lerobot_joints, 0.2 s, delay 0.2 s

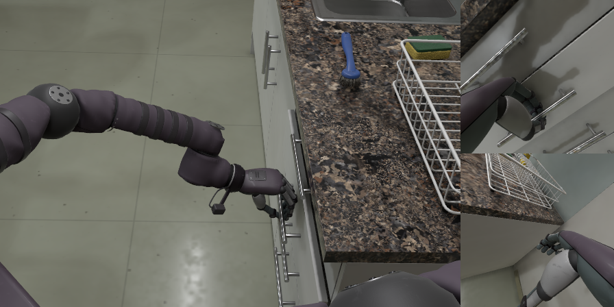R joints 39 29 18 89 -20 23 -17, 635 -515 308, 0 0 -100, 100 0 0, 114, tips 15 -24 137, 21 109 141, 4 109 141, -13 110 136, -28 111 118. L joints 27 89 41 54 31 17 -118, 779 48 31, 36 -35 -87, -60 62 -50, 0, tips 15 -34 139, 21 -43 138, 5 -39 139, -12 -41 136, -28 -48 122. Torso joints 509. Camera 18 -440 1011, 56 49 -67, 69 -72 5
{"right_j1.pos": 38.8, "right_j2.pos": 28.6, "right_j3.pos": 18.4, "right_j4.pos": 88.7, "right_j5.pos": -20.0, "right_j6.pos": 23.4, "right_j7.pos": -17.1, "right_grip.pos": 100, "right_thumb_x.pos": 15.1, "right_thumb_y.pos": -24.4, "right_thumb_z.pos": 137.4, "right_index_x.pos": 21.1, "right_index_y.pos": 109.2, "right_index_z.pos": 140.6, "right_middle_x.pos": 3.9, "right_middle_y.pos": 109.5, "right_middle_z.pos": 140.5, "right_ring_x.pos": -12.6, "right_ring_y.pos": 110.0, "right_ring_z.pos": 135.9, "right_little_x.pos": -28.1, "right_little_y.pos": 111.1, "right_little_z.pos": 118.2, "left_j1.pos": 27.0, "left_j2.pos": 88.8, "left_j3.pos": 40.8, "left_j4.pos": 54.3, "left_j5.pos": 31.3, "left_j6.pos": 17.4, "left_j7.pos": -117.6, "left_grip.pos": 0, "left_thumb_x.pos": 15.1, "left_thumb_y.pos": -34.4, "left_thumb_z.pos": 138.7, "left_index_x.pos": 20.7, "left_index_y.pos": -42.6, "left_index_z.pos": 137.9, "left_middle_x.pos": 5.2, "left_middle_y.pos": -39.2, "left_middle_z.pos": 138.5, "left_ring_x.pos": -12.2, "left_ring_y.pos": -41.4, "left_ring_z.pos": 135.8, "left_little_x.pos": -28.2, "left_little_y.pos": -47.6, "left_little_z.pos": 121.6, "t1.pos": 509.1}

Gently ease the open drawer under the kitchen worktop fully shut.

{"right_j1.pos": 38.9, "right_j2.pos": 28.5, "right_j3.pos": 18.5, "right_j4.pos": 88.7, "right_j5.pos": -19.9, "right_j6.pos": 23.3, "right_j7.pos": -17.2, "right_grip.pos": 100, "right_thumb_x.pos": 15.1, "right_thumb_y.pos": -24.4, "right_thumb_z.pos": 137.4, "right_index_x.pos": 21.1, "right_index_y.pos": 109.2, "right_index_z.pos": 140.6, "right_middle_x.pos": 3.9, "right_middle_y.pos": 109.5, "right_middle_z.pos": 140.5, "right_ring_x.pos": -12.6, "right_ring_y.pos": 110.0, "right_ring_z.pos": 135.9, "right_little_x.pos": -28.1, "right_little_y.pos": 111.1, "right_little_z.pos": 118.2, "left_j1.pos": 24.4, "left_j2.pos": 89.8, "left_j3.pos": 40.2, "left_j4.pos": 51.0, "left_j5.pos": 31.0, "left_j6.pos": 17.8, "left_j7.pos": -115.2, "left_grip.pos": 0, "left_thumb_x.pos": 18.0, "left_thumb_y.pos": -63.4, "left_thumb_z.pos": 126.6, "left_index_x.pos": 19.5, "left_index_y.pos": -33.0, "left_index_z.pos": 132.6, "left_middle_x.pos": 5.1, "left_middle_y.pos": -34.7, "left_middle_z.pos": 136.0, "left_ring_x.pos": -11.7, "left_ring_y.pos": -38.5, "left_ring_z.pos": 134.5, "left_little_x.pos": -27.5, "left_little_y.pos": -43.8, "left_little_z.pos": 120.3, "t1.pos": 509.2}
